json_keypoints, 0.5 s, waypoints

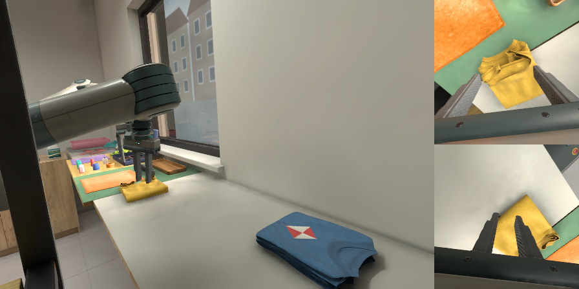R 489 -114 94, -1 18 -98, -58 80 15, 33. L 534 98 138, -1 -15 -99, 91 -41 5, 106. Base. Camera 218 -960 353, 59 79 -17, 79 -61 -6
{"right": {"points": [489.1, -135.3, 211.9, 503.8, -135.3, 89.9, 473.2, -92.8, 97.7]}, "left": {"points": [535.6, 116.4, 256.6, 591.3, 71.7, 141.3, 476.7, 124.1, 134.7]}, "base": [0.0, 0.0, 0.000]}

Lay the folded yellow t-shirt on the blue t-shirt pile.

{"right": {"points": [499.8, -131.8, 199.5, 505.0, -133.6, 76.7, 494.1, -82.8, 86.9]}, "left": {"points": [529.4, 111.0, 254.6, 594.7, 77.0, 137.6, 460.5, 105.8, 134.9]}, "base": [0.0, 0.1, 0.000]}
